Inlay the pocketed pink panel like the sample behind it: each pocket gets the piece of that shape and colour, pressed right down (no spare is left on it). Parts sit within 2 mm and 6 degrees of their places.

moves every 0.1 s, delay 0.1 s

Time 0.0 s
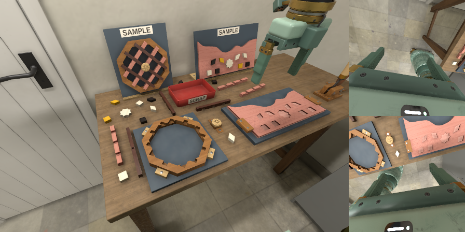C544 R562551337500600501594500535110e616514291 L366555290501600500594500535110e369519220 E480544

hold
R500497499 L500497499
R500492499e500495499 L501492499e501493499
R501485498e500488499 L501485499e503485498
R501479498501500500500e500481498 L501478498e504478498
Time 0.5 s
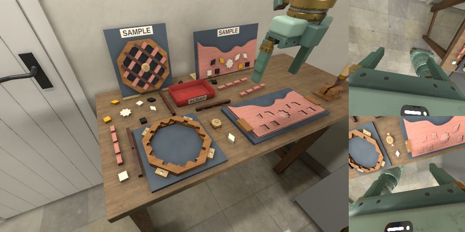C544 R562551337500600501594500535110e615515291 L366554290501600500594499535110e369519220 E480544

R501474498e499477497 L501473498501500500500e504475499
R501474499e498476498 L500473499e505475499
R500475500e498476498 L500475500e505476500
R500477500e498477498 L500477500e504477501
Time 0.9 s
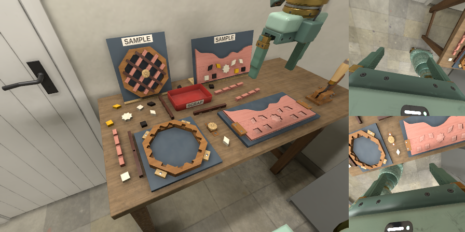C544 R561549341500600501594499535110e614515294 L364553293501600500594499535110e370519224 E480544

R500478499e499478498 L500478499e504478500
R500478499e499478498 L500479499e504478500
R500480500e499479498 L500480500e504478500
R500480500e499479498 L500480500e504479501
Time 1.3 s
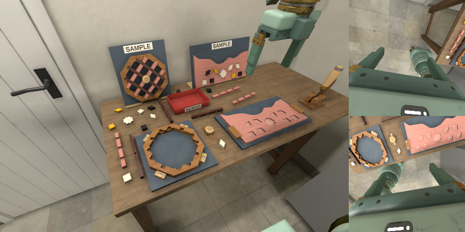C544 R560549344500600501594500535110e612514296 L363553296501600500594499535110e370517227 E480544

R501481500e499480498 L500481500e503481501
R500481500e499481499 L500481500e503481501
R500481500e499480499 L500480500e503480501
R500479500e499479499 L500479500e504478501
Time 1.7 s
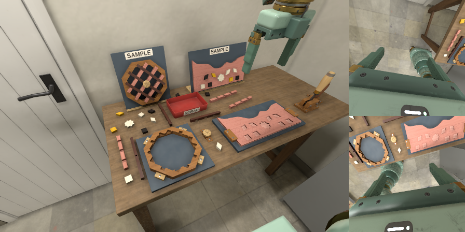C544 R558550347500600501594500535110e610515298 L362553299501600500594499535110e371518230 E480544

R500480500e499480499 L500480500e503479501
R500482500e499481500 L500482500e503481501
R500485500e499482500 L500486500499500500500e502483501
R500491500499500500500e500489501 L500492500e502489501
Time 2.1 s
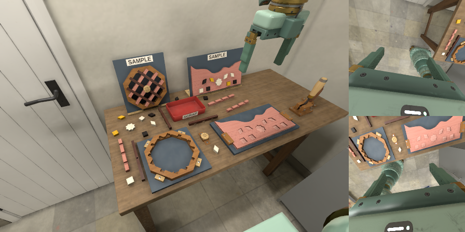C544 R557551349500600501594500535110e609515300 L361554302501600500594499535110e371518233 E480544

hold
hold
hold
R500499500
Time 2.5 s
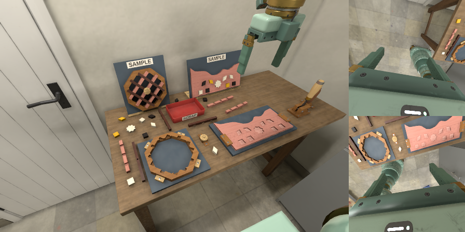C544 R557552350500600500594500535110e608515301 L361556303501600499594499535110e371518234 E480544

hold
E507505
E528522
E555544
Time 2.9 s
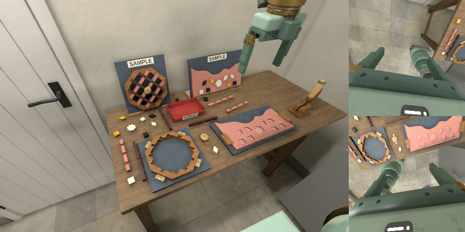C545 R559552350500600500594500534110e609515300 L362556304501600499594499534110e371518236 E480545

E575560
E574559
E552541
hold
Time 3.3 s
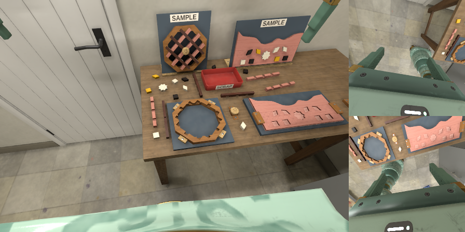C556 R586548334500600500600500510110e623511274 L384552338501600499600499510110e377514269 E494556

hold
hold
hold
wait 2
R490508499500500500496
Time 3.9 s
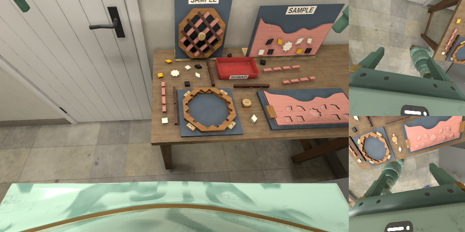C560 R596546326500600500600500500110e627509263 L395550350501600499600499500110e381513281 E500560

R478517499500500500483
R465525499500499500500
R459530499500498500488
R455533499500498500500
